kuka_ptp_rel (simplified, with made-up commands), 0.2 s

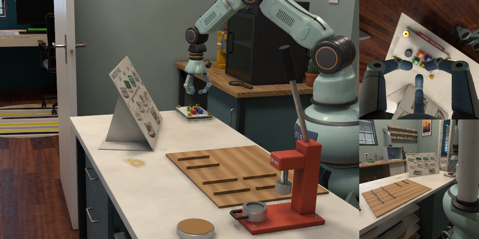R joints 59 47 78 8 51 -154, 295 -517 95, 0 0 -100, -1 100 0, 27, tips 0 -23 132, 18 10 132, -18 11 133. Torso joints 285. Base. Camera 1094 1587 590, -32 -91 -26, -95 32 2

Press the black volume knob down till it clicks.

PTP_REL {A1 0.00, A2 -1.76, A3 1.79, A4 0.00, A5 -0.04, A6 0.00}
GRIP(59.5)
SET_thumb({thumb_x 0.0, thumb_y -7.8, thumb_z 5.7})
SET_index({index_x 5.5, index_y 3.2, index_z 3.4})
SET_middle({middle_x -5.3, middle_y 3.3, middle_z 3.4})
